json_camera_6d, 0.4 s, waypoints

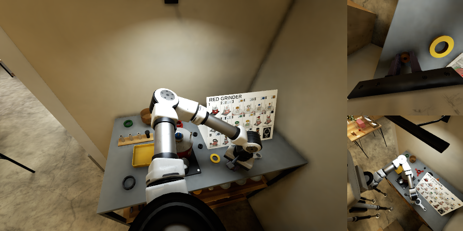R 295 263 625, -1 73 69, -78 -43 45, 24. Base. Head 4 44. Camera 635, 0 -72 -69
{"arm": {"position": [0.295, 0.263, 0.625], "rotation": [-0.622, 0.535, -0.572, -0.783, -0.432, 0.448], "gripper": 0.024}, "base": [0.000, 0.000, 0.000], "head": [0.065, 0.761]}

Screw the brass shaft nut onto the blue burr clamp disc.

{"arm": {"position": [0.252, 0.150, 0.541], "rotation": [-0.352, 0.639, -0.684, -0.936, -0.241, 0.256], "gripper": 0.013}, "base": [0.000, 0.000, 0.000], "head": [0.064, 0.762]}
